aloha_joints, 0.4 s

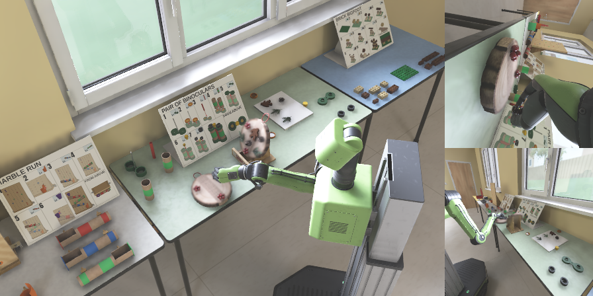R joints -3 24 118 -43 -46, 549 -315 62, 64 -65 -41, 73 68 7, 12, tips 15 27 124, 16 65 125, 7 44 66, -10 43 58. Torso joints 556. Base. Camera 151 917 1480, 20 -68 -70, -97 -23 -6
[-0.056, 0.424, 2.056, -0.744, -0.808, 0.12, 0.015, 0.027, 0.124, 0.016, 0.065, 0.125, 0.007, 0.044, 0.066, -0.010, 0.043, 0.058, 0.556, 0.000, 0.000, 0.000]

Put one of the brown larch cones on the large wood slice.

[-0.068, 0.386, 2.015, -0.692, -0.847, 0.00, 0.015, 0.033, 0.123, 0.016, 0.059, 0.124, 0.007, 0.044, 0.065, -0.010, 0.043, 0.058, 0.556, 0.000, 0.000, 0.000]
